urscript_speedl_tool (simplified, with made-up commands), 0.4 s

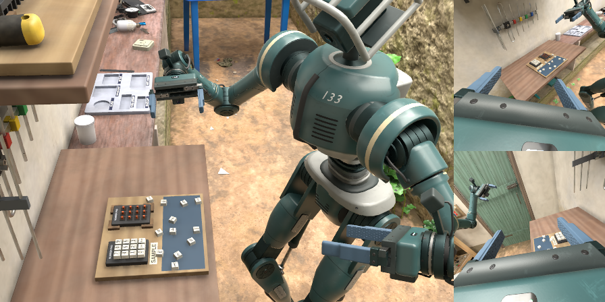R -110 595 972, 10 14 -99, -99 10 -9, 110. L 201 542 498, -84 30 46, 55 44 71, 110. Base. Camera 900, 2 60 80, 100 -3 0

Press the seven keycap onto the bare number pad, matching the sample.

right: speedl(in_tool([-0.014, 0.003, 0.016, 0.03, -0.07, -0.02]), a=5)
right: rq_move(93)
left: speedl(in_tool([0.000, 0.000, 0.000, 0.00, 0.00, 0.00]), a=5)
left: rq_move(0)
set_base([0.000, 0.000, 0.000])
